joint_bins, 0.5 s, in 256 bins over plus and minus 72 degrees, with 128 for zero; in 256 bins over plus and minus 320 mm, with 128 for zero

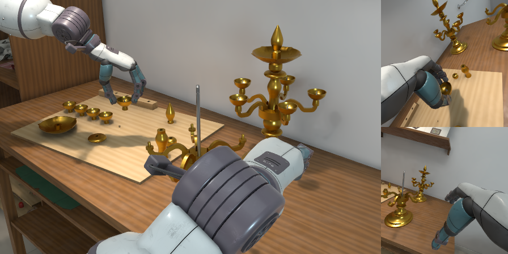R joints 28 45 34 112 85 -79 -9, 603 -497 277, 29 43 -86, 88 23 41, 119, tips 21 -14 152, 30 130 154, 6 130 155. L joints 123 68 -108 119 62 -46 41, 690 265 174, 5 -1 -100, -93 38 -5, 42, tips 21 -27 153, 34 -88 155, 9 -90 154. Torso joints 469. Base. Camera 236 -939 664, 44 79 -42, 86 -50 -3

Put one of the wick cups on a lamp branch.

127 128 128 128 128 128 128 255 128 128 128 128 128 128 128 128 128 133 113 133 134 139 126 121 58 128 128 128 128 128 128 128 128 128 129 128 128 128
